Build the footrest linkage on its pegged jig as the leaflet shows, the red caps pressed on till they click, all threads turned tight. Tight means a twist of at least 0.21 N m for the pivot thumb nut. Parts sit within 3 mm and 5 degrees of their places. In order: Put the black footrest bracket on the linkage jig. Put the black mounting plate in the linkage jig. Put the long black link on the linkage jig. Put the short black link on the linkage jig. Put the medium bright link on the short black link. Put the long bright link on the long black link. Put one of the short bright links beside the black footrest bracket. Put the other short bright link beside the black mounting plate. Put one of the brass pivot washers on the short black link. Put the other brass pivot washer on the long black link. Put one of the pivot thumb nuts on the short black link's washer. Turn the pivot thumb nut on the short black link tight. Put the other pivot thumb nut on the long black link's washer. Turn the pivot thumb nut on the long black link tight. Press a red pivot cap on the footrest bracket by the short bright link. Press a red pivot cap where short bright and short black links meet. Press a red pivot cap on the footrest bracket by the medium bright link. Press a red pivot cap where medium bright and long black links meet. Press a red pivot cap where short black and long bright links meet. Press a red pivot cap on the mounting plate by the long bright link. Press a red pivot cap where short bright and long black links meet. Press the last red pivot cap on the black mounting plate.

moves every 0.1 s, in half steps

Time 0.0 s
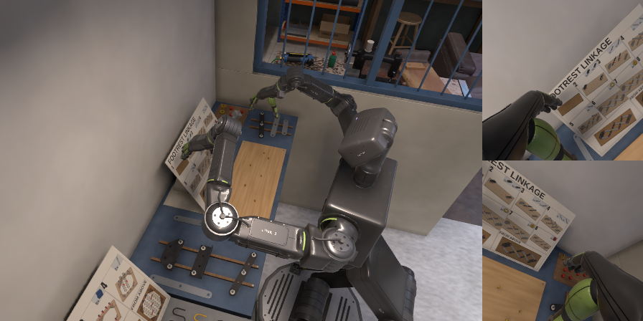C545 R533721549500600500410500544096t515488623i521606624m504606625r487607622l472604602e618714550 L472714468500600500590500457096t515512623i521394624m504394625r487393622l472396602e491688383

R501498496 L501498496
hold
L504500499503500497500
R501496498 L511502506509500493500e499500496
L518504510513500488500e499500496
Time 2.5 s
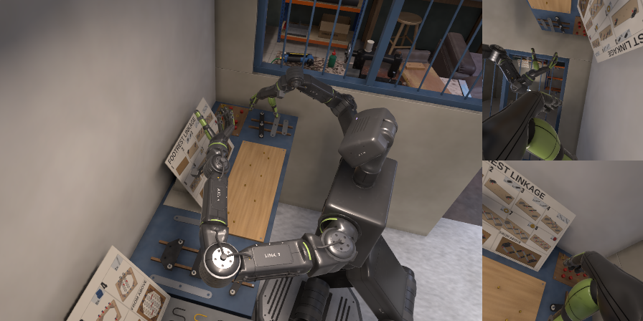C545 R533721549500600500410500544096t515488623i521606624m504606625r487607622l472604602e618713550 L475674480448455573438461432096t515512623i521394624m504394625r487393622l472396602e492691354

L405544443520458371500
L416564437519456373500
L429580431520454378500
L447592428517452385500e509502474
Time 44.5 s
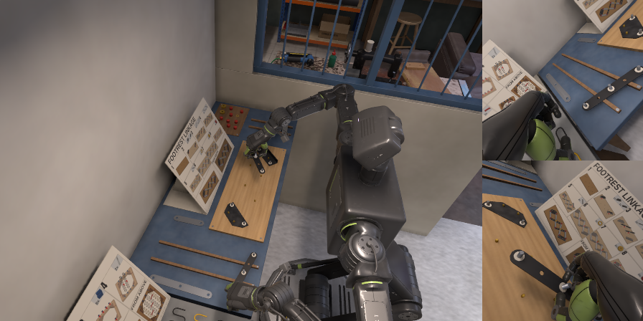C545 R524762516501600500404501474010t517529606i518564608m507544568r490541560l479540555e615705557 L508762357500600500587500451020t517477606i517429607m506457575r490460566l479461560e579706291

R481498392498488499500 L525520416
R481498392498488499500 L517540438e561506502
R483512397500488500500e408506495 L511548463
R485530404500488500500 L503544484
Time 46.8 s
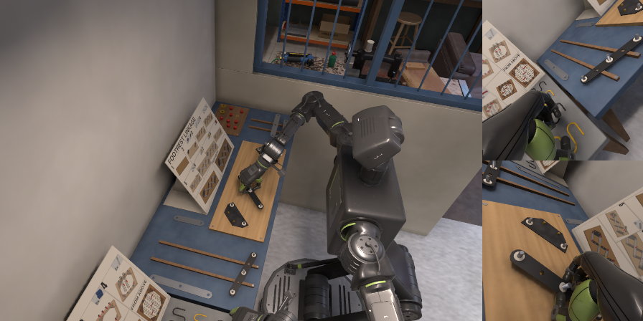C545 R519780486500600501409501458010t517529606i518564608m507544568r490541561l479540555e586714554 L511773346500600500587500451020t517477606i517429607m506457575r490460566l479461560e591706291

R503498499505502504500
R503500499505502504500
R503502499
R500504500
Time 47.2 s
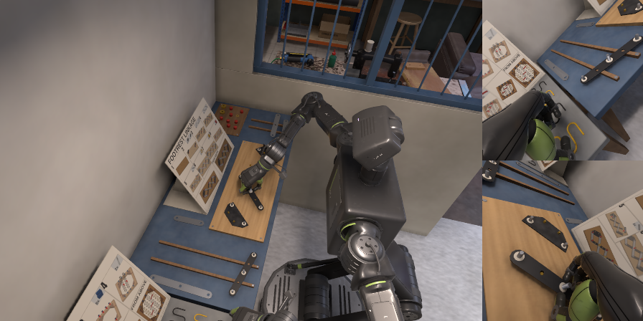C545 R519781486498600504409500459010t517529606i518564608m507544568r490541561l479540555e586715554 L511773346500600500587500451020t517477606i517429607m506457575r490460566l479461560e591706291

R500504500
R500506500
R500508500
R500498500
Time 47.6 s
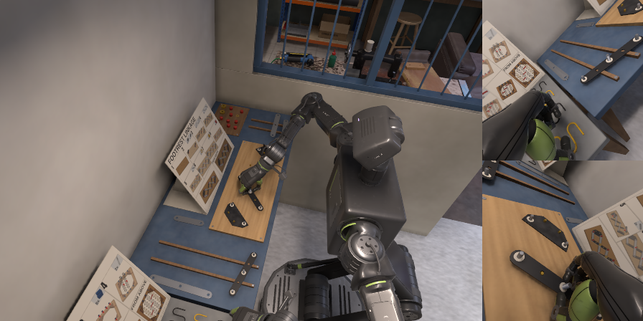C545 R519782486498600504409500459010t517529606i518564608m507544568r490541561l479540555e585715554 L512773346500600500587500451020t517477606i517429607m506457575r490460566l479461560e591706291

hold
R502494501
hold
hold
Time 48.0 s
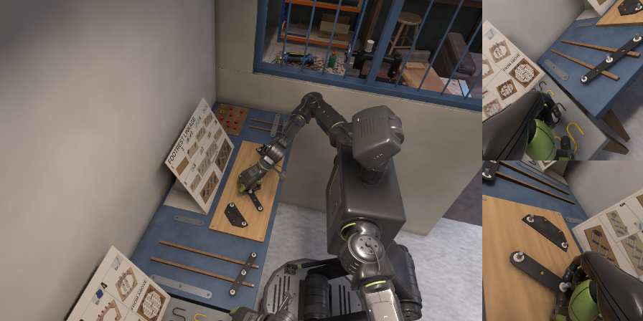C545 R519782486498600504409500459010t517529606i518564608m507544568r490541561l479540555e585715554 L511773346500600500587500451020t517477606i517429607m506457575r490460566l479461560e591706291

hold
R500492500
R500486500
hold
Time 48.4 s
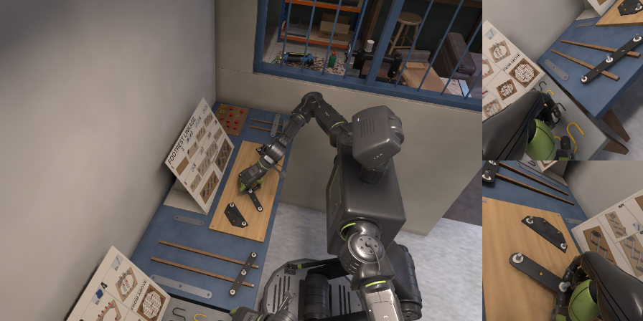C545 R519780486498600504409500459011t517529606i518564608m507544568r490541561l479540555e585714554 L511773346500600500587500451020t517477606i517429607m506457575r490460566l479461560e591706291

R502494501
hold
hold
R500498500496500499500
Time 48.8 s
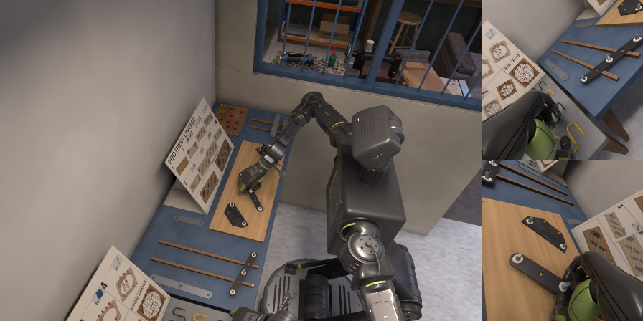C545 R519780486498600503409500459011t517529606i518564608m507544568r490541561l479540555e586714554 L511773346500600500587500451020t517477606i517429607m506457575r490460566l479461560e591706291

R499498502491500497500
R499500502489500496500
R499500502489498496500
R499500502489498496500
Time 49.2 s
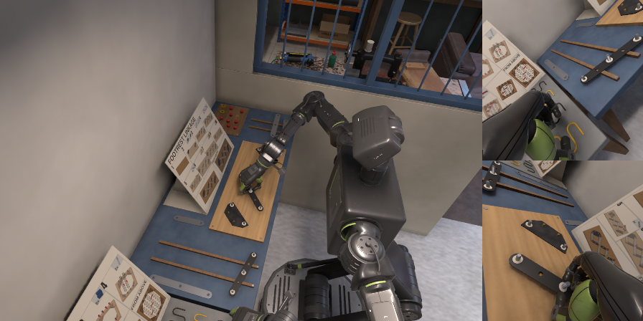C545 R519780486501600495409499458011t517529606i518564608m507544568r490541561l479540555e587714555 L511773346500600500587500451020t517477606i517429607m506457575r490460566l479461560e591706291

R499498502489500496500
R499500502492500497500
hold
R502498501
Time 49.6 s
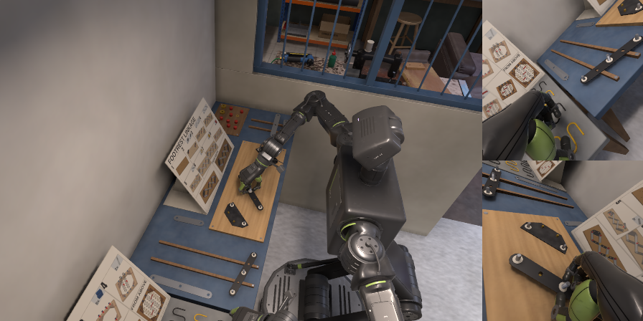C545 R519780486503600491409499458011t517529606i518564608m507544568r490541561l479540555e588713555 L511773346500600500587500451020t517477606i517429607m506457575r490460566l479461560e591706291

hold
hold
R499500502497498501500
R499502502
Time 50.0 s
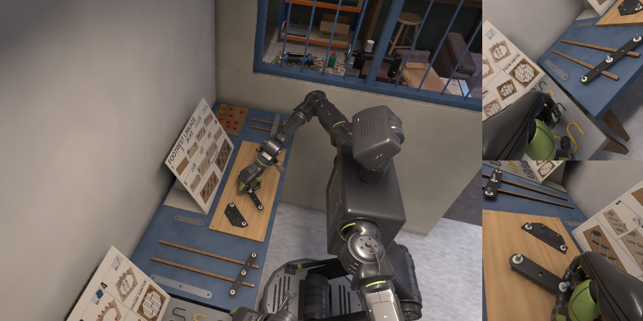C545 R519781486502599490410498457011t517529606i518564608m507544568r490541561l479540555e589713555 L511773346500600500587500451020t517477606i517429607m506457575r490460566l479461560e591706291

R499504502
R500504500
R500504500
R500506500
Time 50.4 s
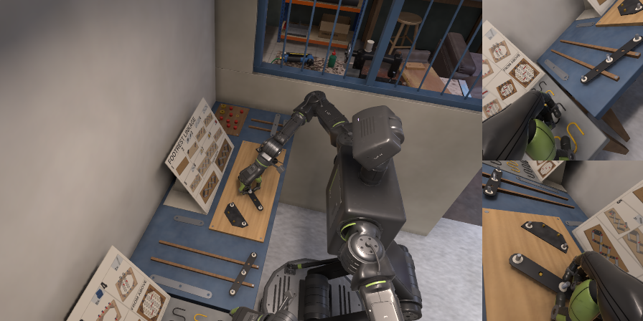C545 R519782486502599490410498457011t517529606i518564608m507544568r490541561l479540555e589714555 L511773346500600500587500451020t517477606i517429607m506457575r490460566l479461560e591706291

R500508500
R500508500
hold
hold
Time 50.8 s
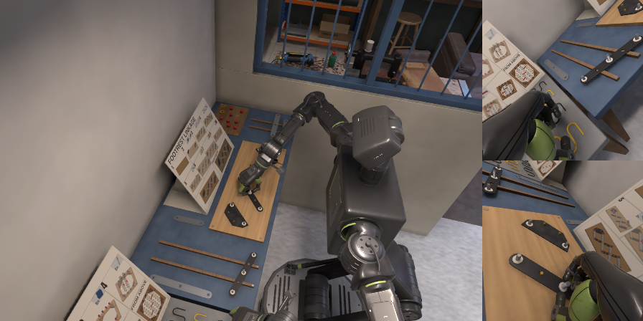C545 R519783486502599490410498457011t517529606i518564608m507544568r490541561l479540555e588714555 L512773346500600500587500451020t517477606i517429607m506457575r490460566l479461560e591706291

Rt500502499i500497499
Rt500501500i500499500
R502496501t500499500i500501500
R502492501t500496501i500503500
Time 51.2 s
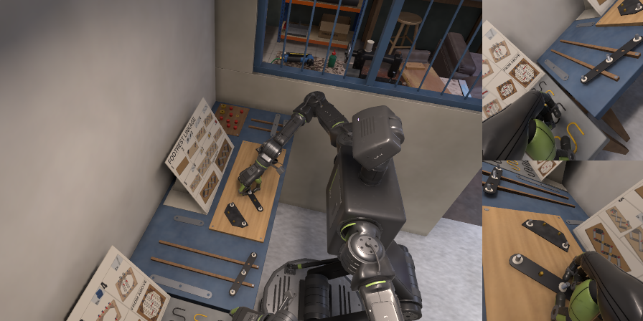C545 R519783486502599490410498457012t517528607i517565608m507544568r490541561l479540555e588714555 L511773346500600500587500451020t517477606i517429607m506457575r490460566l479461560e591706291

R499484502t499494500i499505499
R499474502500498500500i499506499m500500503r500500502l500500502
R501462503500492500500m500500504r500499504l500499503
R501452504500486500500i500502500m500500504r500499504l500499504
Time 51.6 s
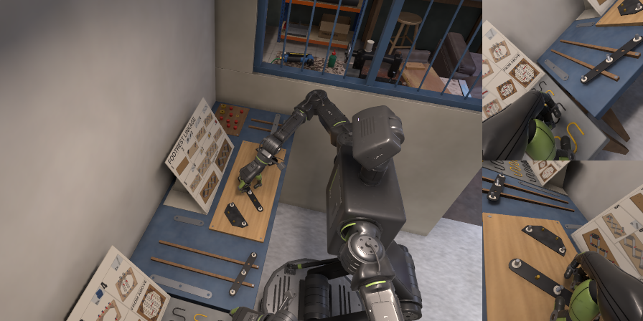C545 R519777486503599490411498454020t516523607i517571607m507544572r491540563l478539557e590712555 L512773346500600500587500451020t517477606i517429607m506457575r490460566l479461560e591706291

R502458507500476500500m500500503
R504468512502468501500r500500502
R505474517502464501500
R505476521502464501500
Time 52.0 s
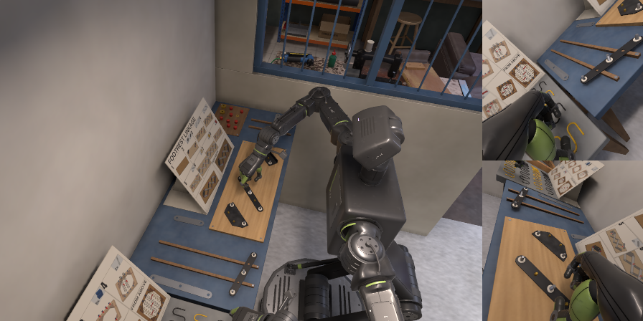C545 R520770489504600492424498435020t516522607i517571607m507544574r491540566l478539559e592709556 L512773346500600500587500451020t517477606i517429607m506457575r490460566l479461560e591706291

R507480524502464501500
R510482525500462500500
R510486525500462500500
R510488527502464501500
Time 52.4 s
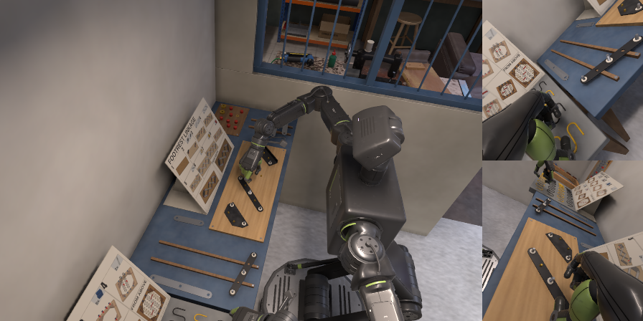C545 R522766494506600494445498417020t516522607i517571607m507544574r491540566l478539559e593708556 L512773346500600500587500451020t517477606i517429607m506457575r490460566l479461560e591706291

R512490527502464501500
R512492527501464503500
R512494527499462502500e494494500
R512494527499462502500
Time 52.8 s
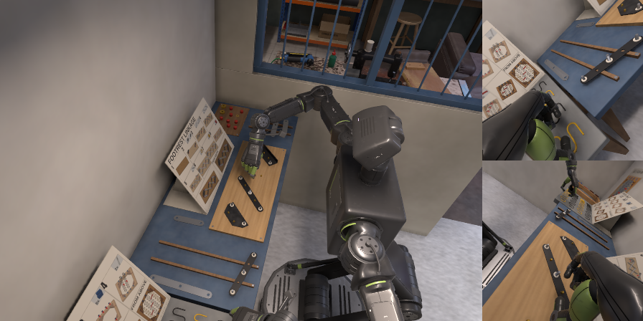C545 R524765500505600496470498405020t516522607i517571607m507544574r491540566l478539559e593708556 L512773346500600500587500451020t517477606i517429607m506457575r490460566l479461560e591706291

R511494529501464503500
R511496529502464501500
R512496527502464501500
R512496527501464503500
